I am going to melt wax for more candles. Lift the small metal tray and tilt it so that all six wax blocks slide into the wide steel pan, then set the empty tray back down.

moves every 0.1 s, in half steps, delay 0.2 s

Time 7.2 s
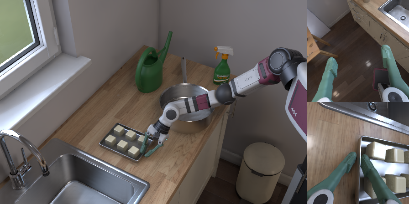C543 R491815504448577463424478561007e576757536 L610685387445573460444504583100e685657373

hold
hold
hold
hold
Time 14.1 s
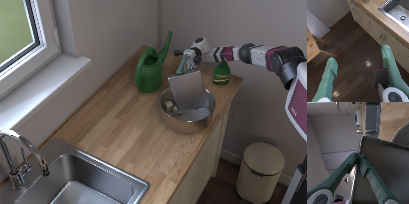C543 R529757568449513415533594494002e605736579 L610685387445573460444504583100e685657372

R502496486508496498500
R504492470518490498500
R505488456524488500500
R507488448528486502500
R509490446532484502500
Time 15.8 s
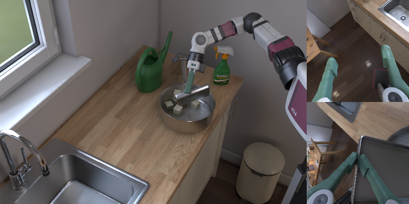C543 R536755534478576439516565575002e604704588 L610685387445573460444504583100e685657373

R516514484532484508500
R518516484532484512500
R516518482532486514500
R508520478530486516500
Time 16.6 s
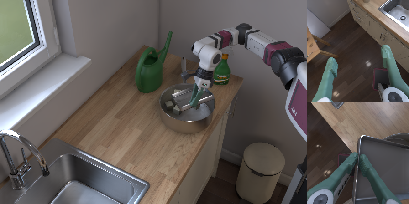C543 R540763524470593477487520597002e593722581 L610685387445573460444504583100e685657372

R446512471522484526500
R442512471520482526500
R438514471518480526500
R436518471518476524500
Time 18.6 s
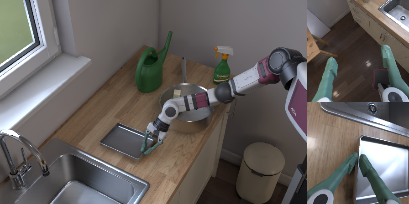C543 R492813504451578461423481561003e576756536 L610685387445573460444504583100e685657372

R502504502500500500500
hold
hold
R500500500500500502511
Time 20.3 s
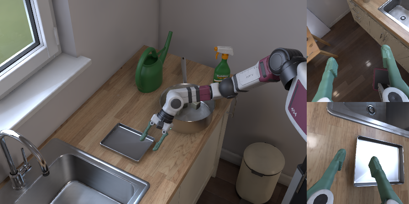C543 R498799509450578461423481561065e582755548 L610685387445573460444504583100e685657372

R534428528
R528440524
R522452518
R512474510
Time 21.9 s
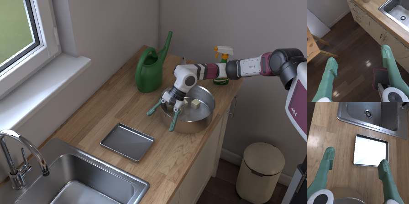C543 R507780516451578461422481560100e588746564 L610685387445573460444504583100e685657372

hold
hold
hold
hold
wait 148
done
